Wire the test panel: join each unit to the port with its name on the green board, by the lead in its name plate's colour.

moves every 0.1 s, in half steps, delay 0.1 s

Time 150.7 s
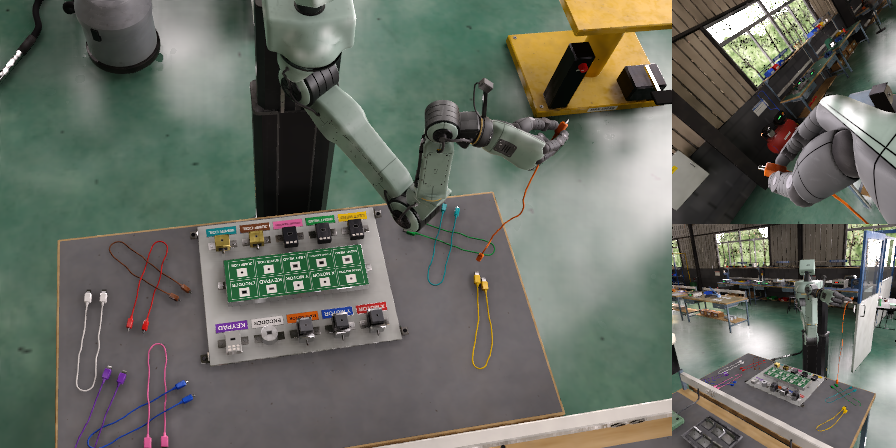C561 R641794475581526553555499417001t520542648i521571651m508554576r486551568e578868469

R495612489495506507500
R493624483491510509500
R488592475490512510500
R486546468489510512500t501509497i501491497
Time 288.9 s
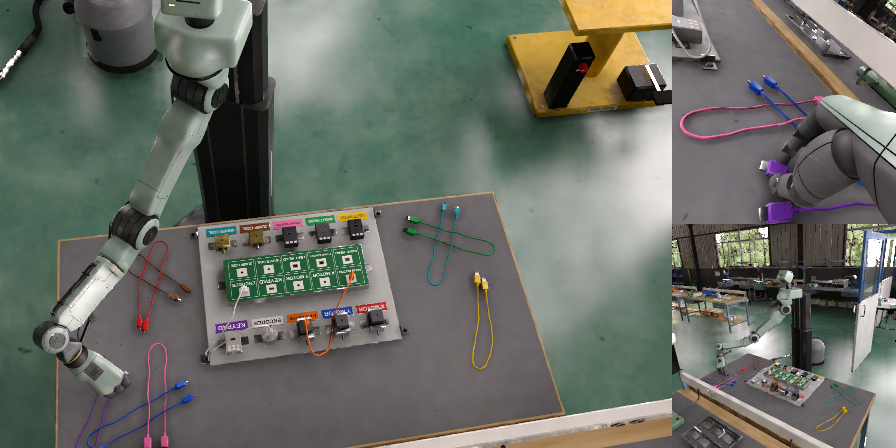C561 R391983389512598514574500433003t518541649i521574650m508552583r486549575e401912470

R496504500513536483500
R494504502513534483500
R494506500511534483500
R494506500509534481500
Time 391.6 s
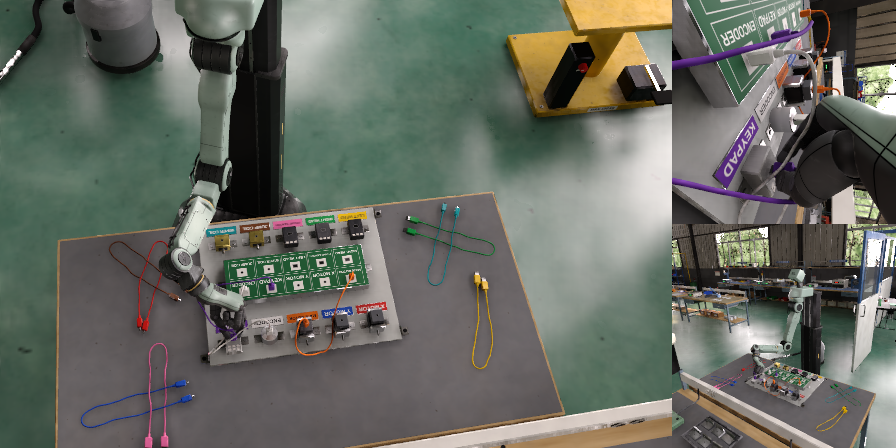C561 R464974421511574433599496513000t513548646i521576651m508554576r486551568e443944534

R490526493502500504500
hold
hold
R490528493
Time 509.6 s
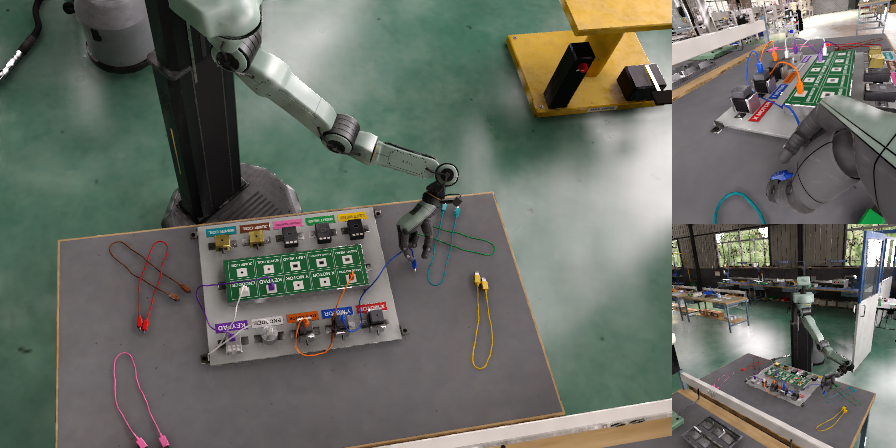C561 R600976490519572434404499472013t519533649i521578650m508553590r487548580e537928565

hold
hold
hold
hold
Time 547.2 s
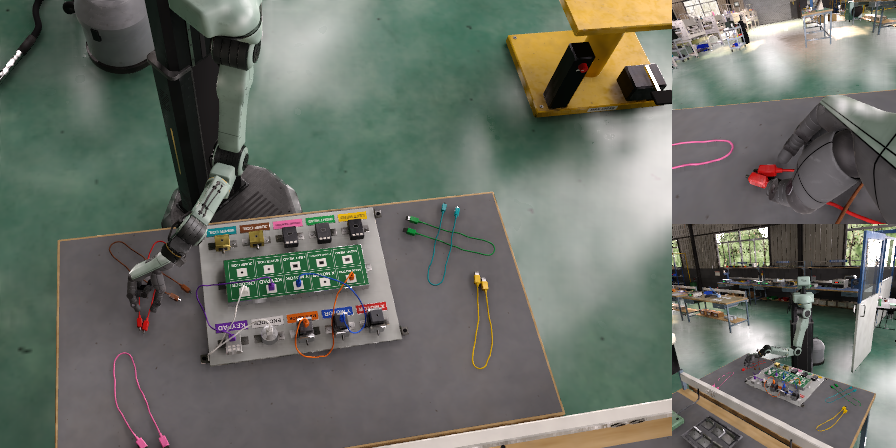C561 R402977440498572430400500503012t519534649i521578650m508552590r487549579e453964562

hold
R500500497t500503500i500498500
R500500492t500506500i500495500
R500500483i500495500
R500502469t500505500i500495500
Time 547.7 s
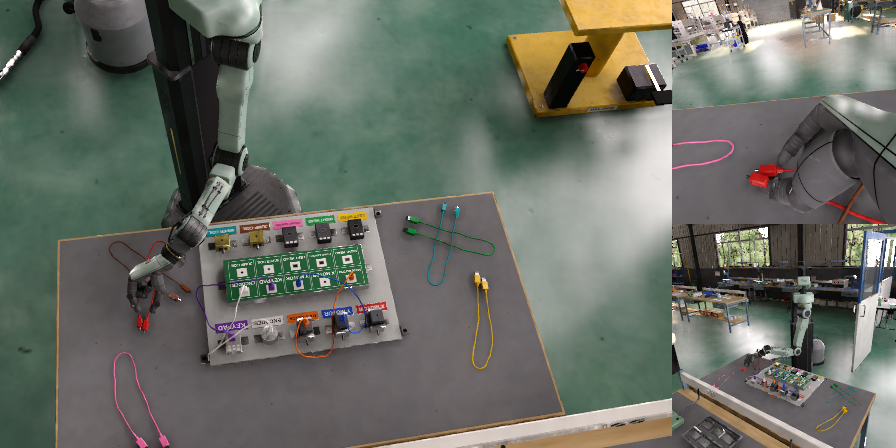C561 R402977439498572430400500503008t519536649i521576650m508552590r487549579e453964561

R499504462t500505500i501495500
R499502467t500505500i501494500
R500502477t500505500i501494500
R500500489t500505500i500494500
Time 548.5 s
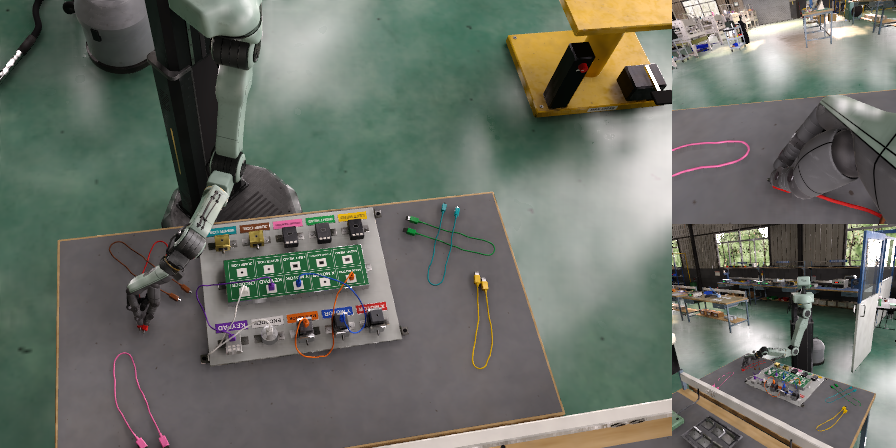C561 R402978430498572431400500503000t519547649i522564651m508552590r487549579e452961554

Rt501507498i501495498
Rt500503499i500501500m500500496r500500496
Rt500502499i500502500m500501498r500500498
Ri500503501m500501501r500500501
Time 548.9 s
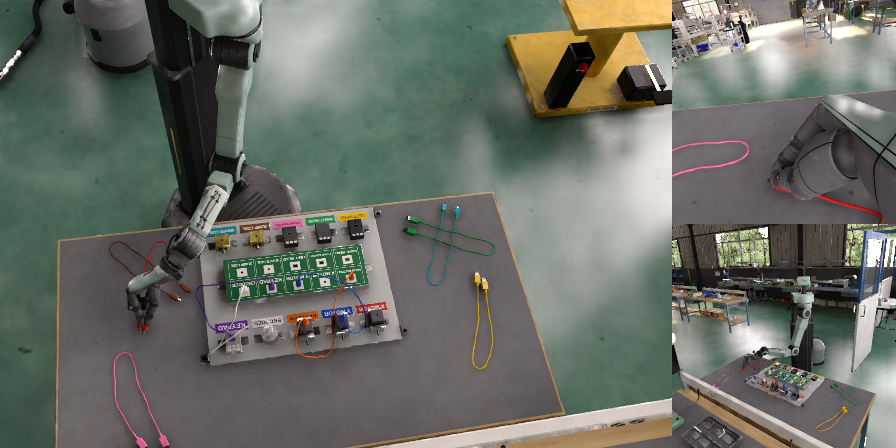C561 R402978430498572431400500503000t519547649i523561650m508552586r487549576e452962554

Ri500502501m500500503r500500503
Rt500505499i501500500m500500503r500500503
Rt501506499i501496499m500500501r500500501
R500504500t501512496i501490496m500500496r500500497
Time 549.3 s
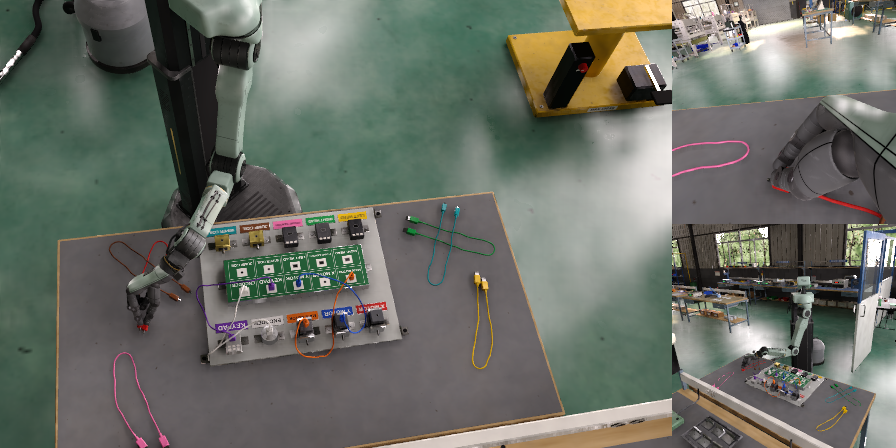C561 R402978430498572431400500503000t519548649i523564651m508552587r487549577e452962554

R500514500t500505498i500496498
R500518500m500500496r500500497
R500514500t501503499i501496499m500500497r500501497
R506508500i501496499m500500499r500501498
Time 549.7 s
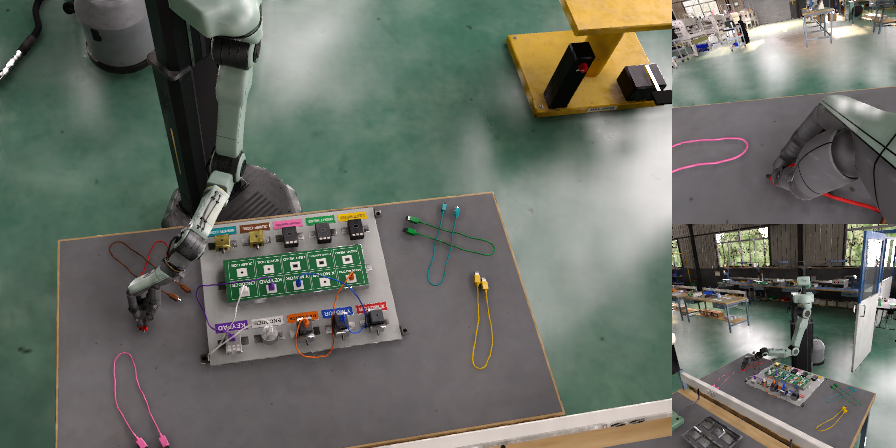C561 R402981430498572430400500503000t519549648i523564650m508553583r487549574e452962554

R514506500
R518506499r500500501
R518504499i500497499
R520502497t501511496i502487495m500500501
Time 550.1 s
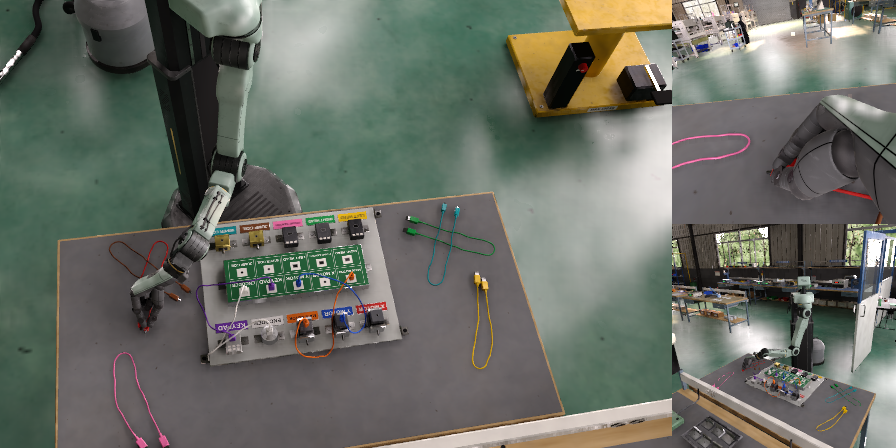C561 R404981430498572430400500503000t519549648i523564651m508552582r487550573e453962554

R521502499t501512496i502485495r500500501
R516494499t501513495i502484494m500500501
R507480499t502514496i502483494
R501478499t502515495i501485494
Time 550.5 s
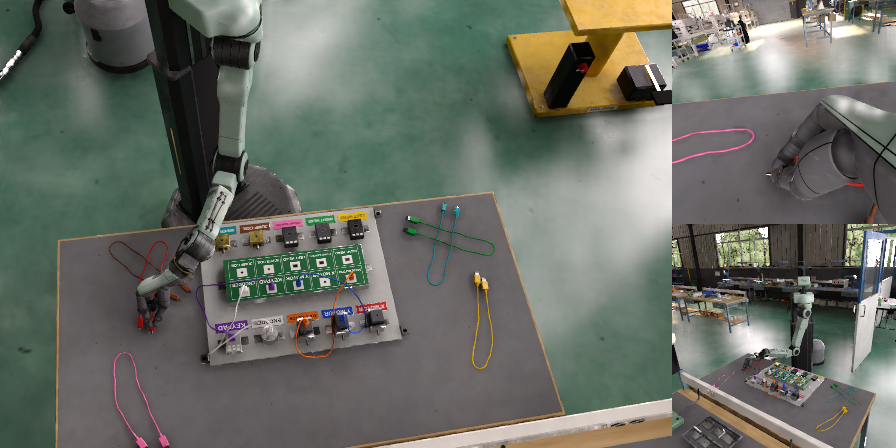C561 R408980430498572431400500503000t519550648i524562650m508552583r487550574e454962554

Rt502517494i500484493
Rt502518494i500483493
Rt503519493i502481492
Rt504520493i503480492
R500494506500502500500t503515494i502483493
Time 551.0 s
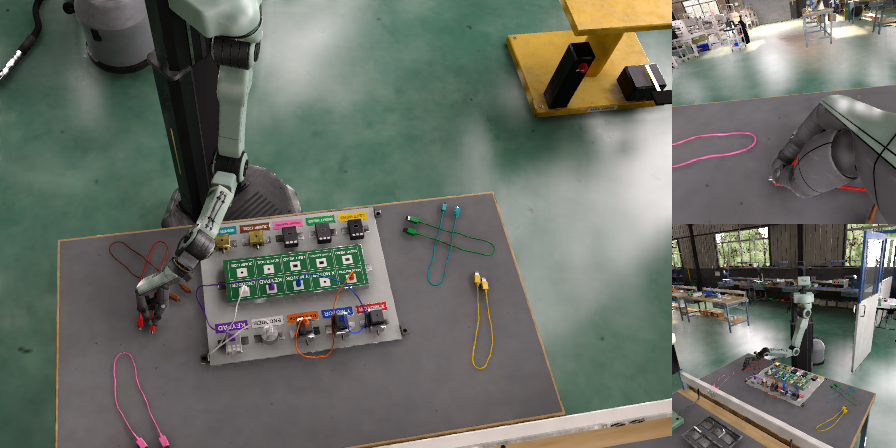C561 R408978430498572431400500503000t518551648i523563651m508552583r487550574e454962554

R501484516500504500500t503500498i501498498m500500503r500499503
R507484533500506500500t502486500i499512500m500500506r500499505
R510490547500508500500t502482500i499517500m500500506r500499505
R508502545500510500500i498515501
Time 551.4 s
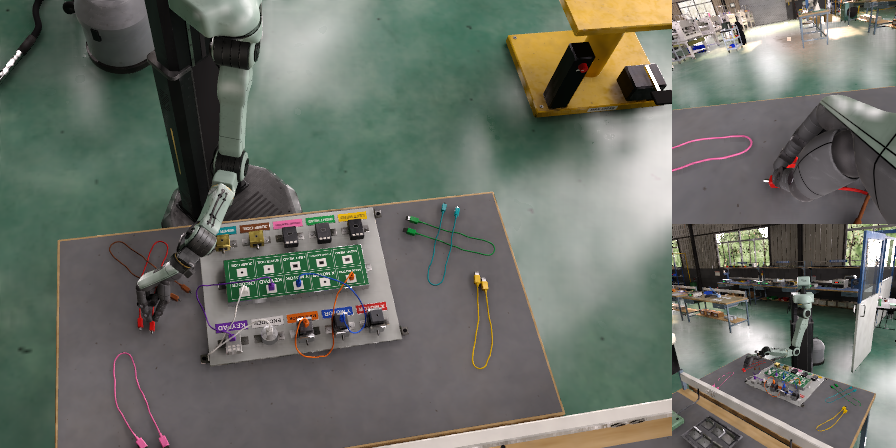C561 R409976433496572431400500505000t518547647i522565650m508552586r487549577e454962556

R506514534500508500500t500493500
R504514518500504500500i499502500
R501508507
Rt500501501
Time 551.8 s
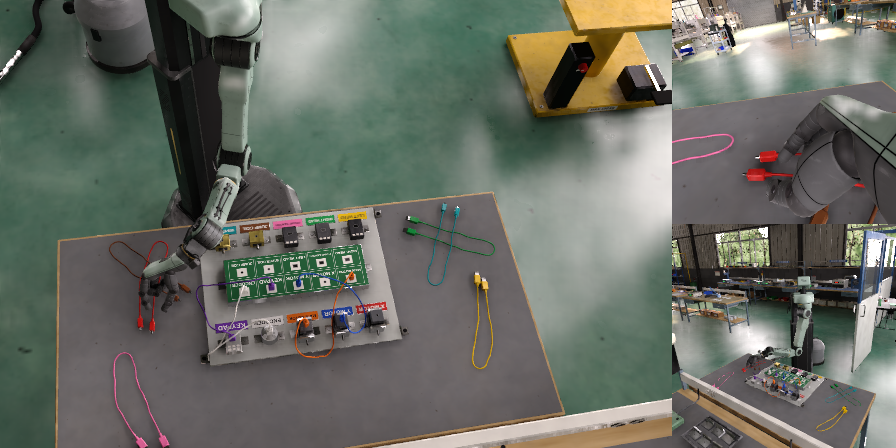C561 R410977441492572431401500511014t519533648i521579651m508552590r487548580e456964562

hold
hold
R499502496500498500500
R496504490500496500500
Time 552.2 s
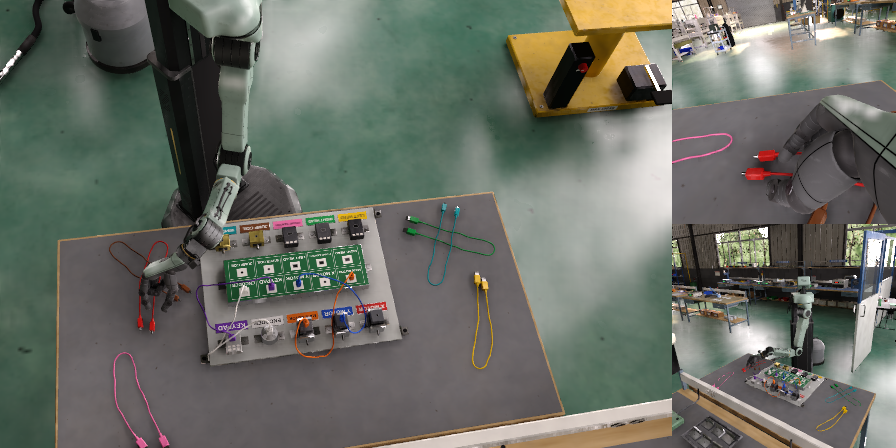C561 R410978441492572431401500511013t519534649i520579650m508552590r487548580e456964562

R493508482500490500500
R489512472500484500500
R487516467500482500500
R487518467500482500500
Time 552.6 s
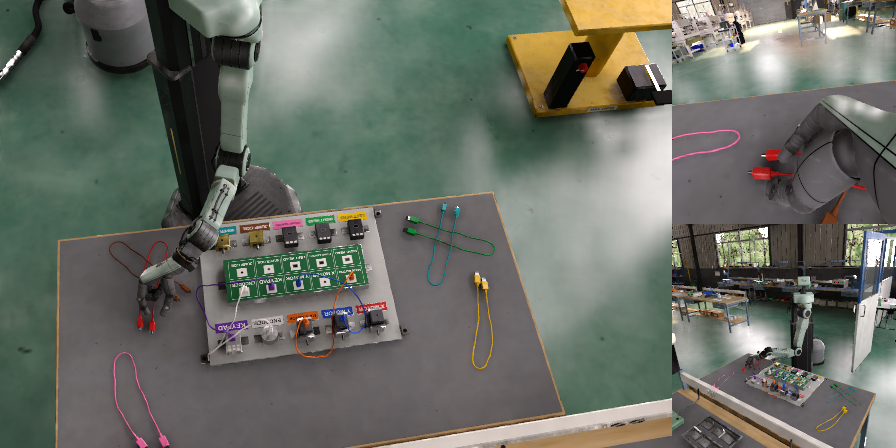C561 R408979437498572431400500504013t519534649i520579650m508552590r487548580e455964561

R490516473500486500500
R496512482499490499500
R499510490
R499508496500498500500
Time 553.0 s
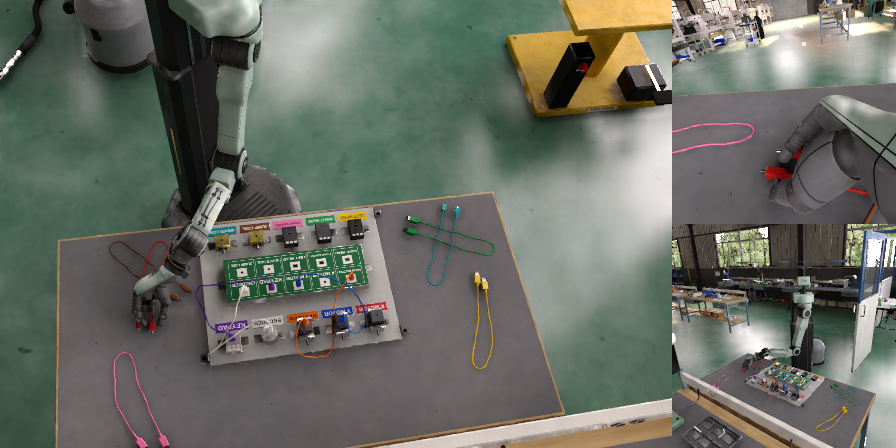C561 R407983431506572431400500492013t519534649i520579650m508552590r487548580e453963558

hold
R500504500
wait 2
Rt499503499i500499500
Rt499506500i500496500
Rt499505500
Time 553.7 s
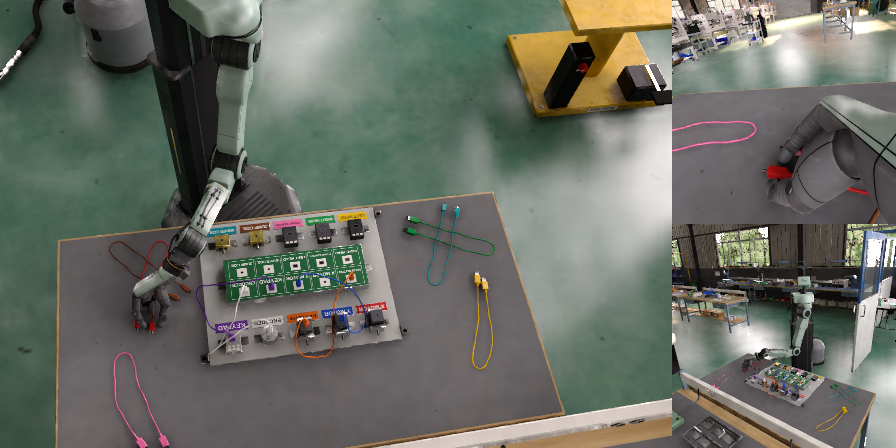C561 R407984430506572431400501491012t520534649i520579650m508552590r487548580e452963558

Rt499504500i501495500
Rt499505500i501495500
Rt499506500i501495500
Rt498506500i500495500
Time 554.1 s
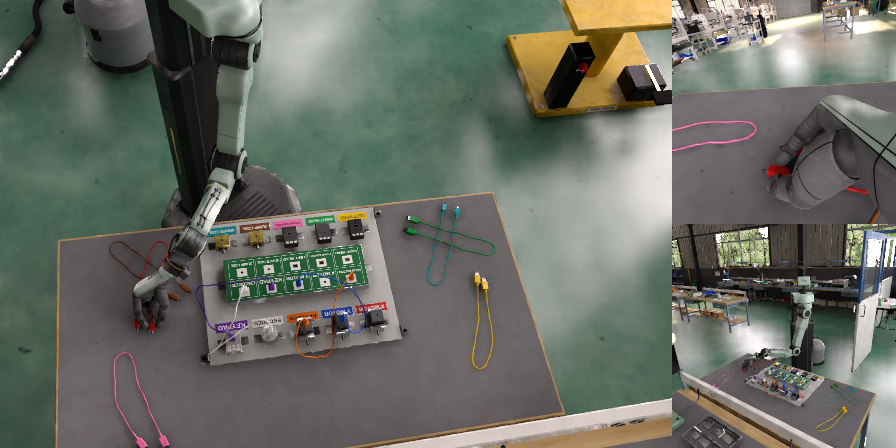C561 R407984430506572431400501491006t521538649i521574650m508552590r487548580e452963558

hold
Rt499507498i501494498m500500499r500500499
Rt499513495i502488495m500500496r500500497
Rt500517494i503484494r500500496
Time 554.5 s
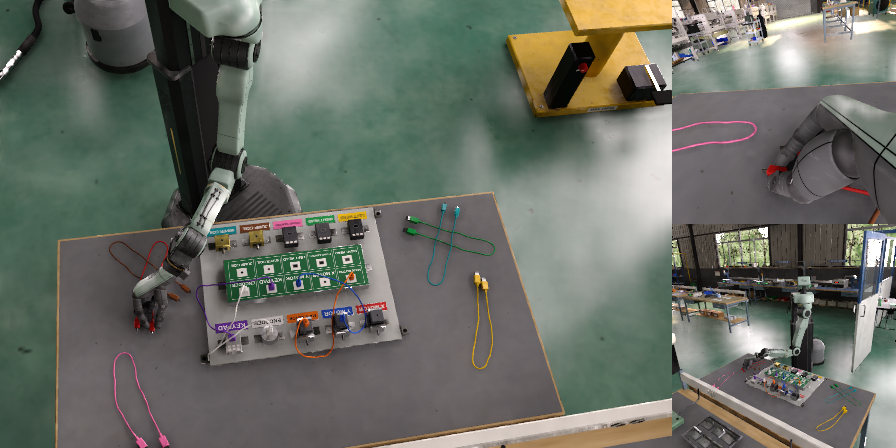C561 R407984430506572431400501492001t521541650i521571651m508552590r487548579e452963558

Rm500500496r500500496
Rm500500496r500500497
Rm500500496r500500497
Rm500500496r500500497
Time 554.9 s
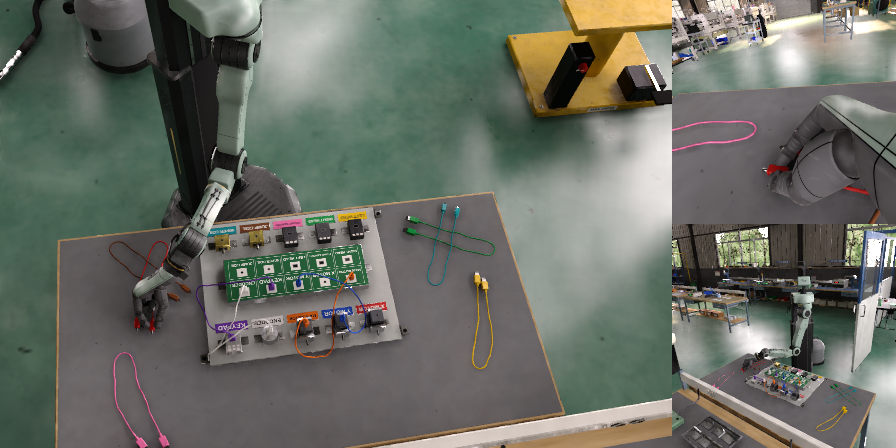C561 R407984430506572431400501492000t521542649i522570650m508553584r487548575e452963558

Rm500500496r500501497
R500496500m500500496r500501497
R500484500
R499456501494500500500t500514496i501487496m500501497r500501497
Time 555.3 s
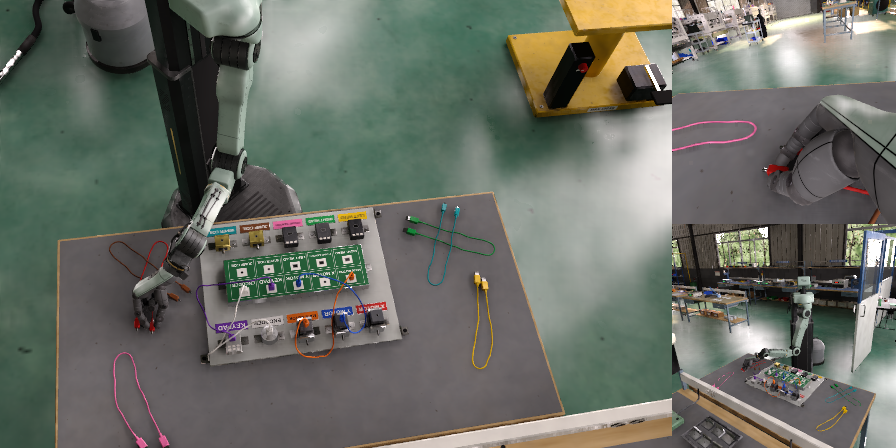C561 R407984430506572431400501492000t521543649i522570650m508553579r487549571e452963558

R499430507489500500500t501509497i501492497
R497406514482500499500t501507498i501493498r499502499
R493388521475500497500
R489380528469500497500t501509497i501491497r500501500
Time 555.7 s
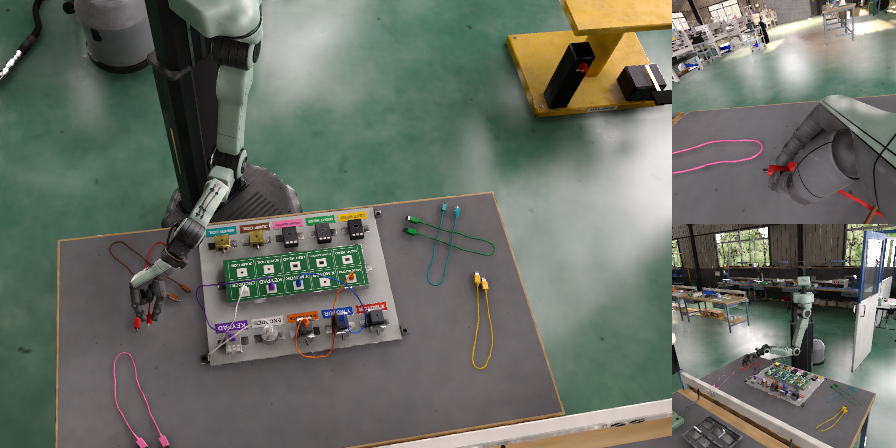C561 R406969432506566425400500492001t520542649i521571650m508554576r487551568e452963559

R487382532469498497500t501511497i501489497
R487384538469498497500t502512496i502488496r500500499
R484384544467500498500t502514496i502486496
R484384547467500498500t502515495i503485495
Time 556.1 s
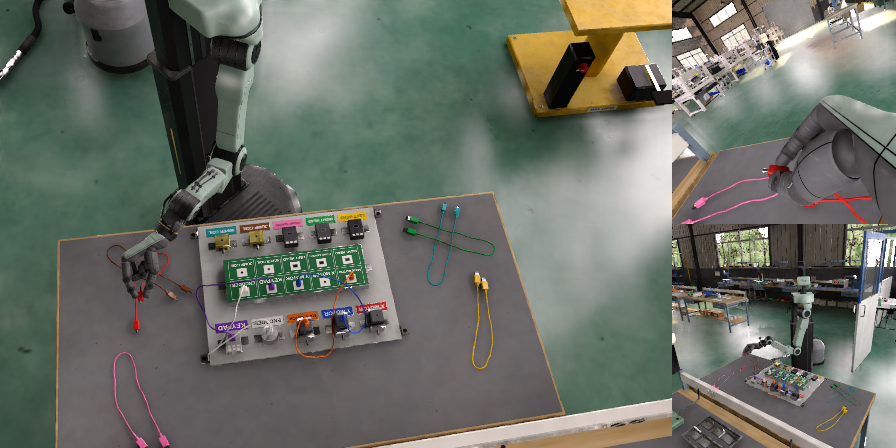C561 R404942439508547412400501491000t520543649i521571650m508554576r486551568e451964563

R484388547469500497500t502516495i503484495
R483388545469500497500
R483386545469500497500
R486386542469498497500
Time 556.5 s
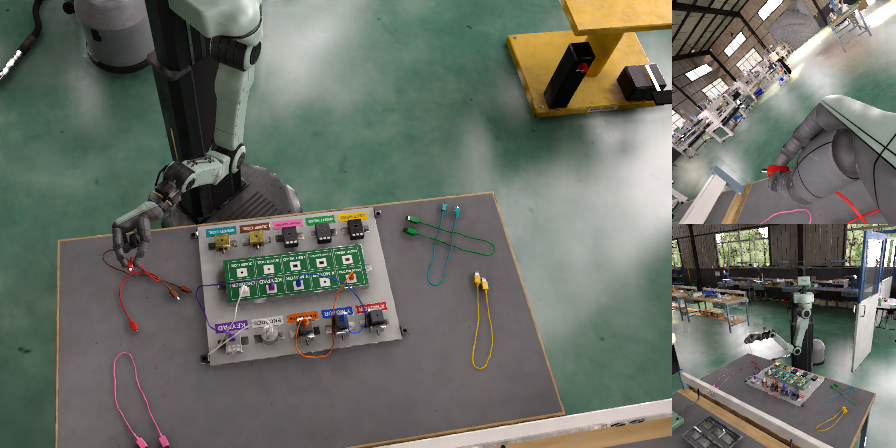C561 R400915449509524403400500491000t520543649i522570650m508554576r486551567e450965565

R487386538470498498500
R487382532477500497500
R489380528486500497500
R491384520492500500500
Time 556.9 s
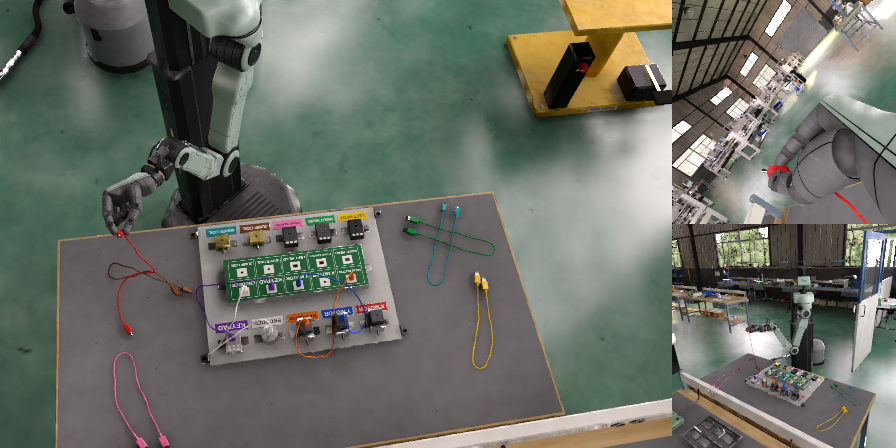C561 R397888457510503401400501490000t520543649i522570651m508554576r486551567e444962559

R494394514
R499412507
R500430503
R500448500
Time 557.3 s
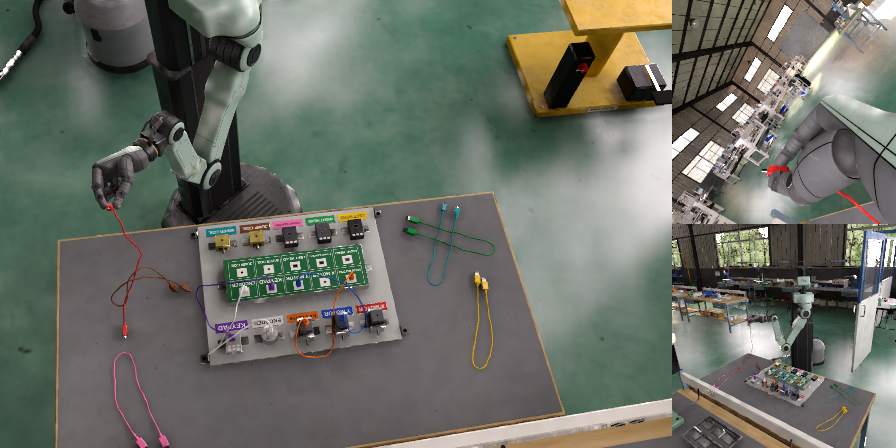C561 R396865461510500400400501490000t520543649i522570651m508554576r486551567e432952541

R500460500t503513496i501487495
R500464497t503509498i501491497
R501464490t502507498i500493498
R503464475i501493498
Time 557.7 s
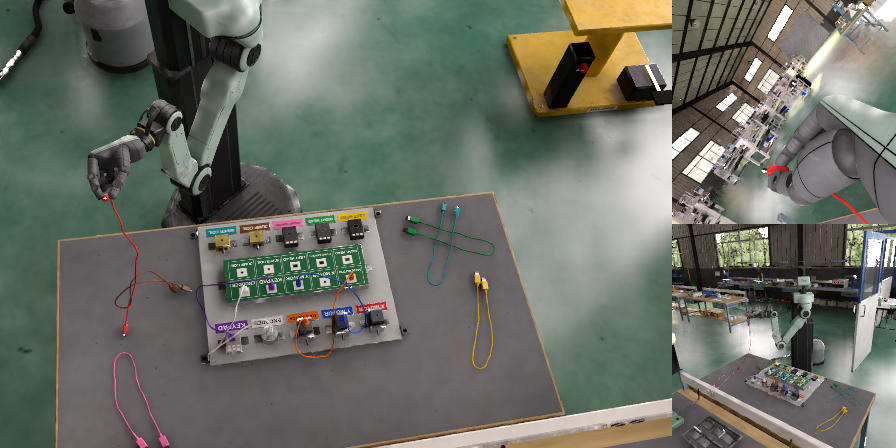C561 R396854461510500400400500490001t521542649i521570650m508554576r486551567e427944531

R503464458r500500501
R503462443m500500501
R504460436
R506458441t501509497i501491497
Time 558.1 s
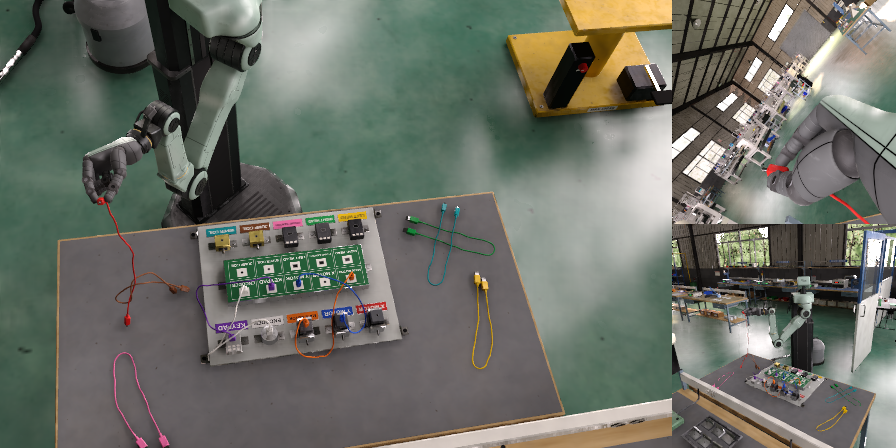C561 R396846452510500401401500490001t522542649i521571650m508554576r486551568e426936522

R507456445t501511497i502489497m500500499
R507450462t501512496i502488496r500500499
R510444479t501514496i502486495
R513440493t501515495i502485494
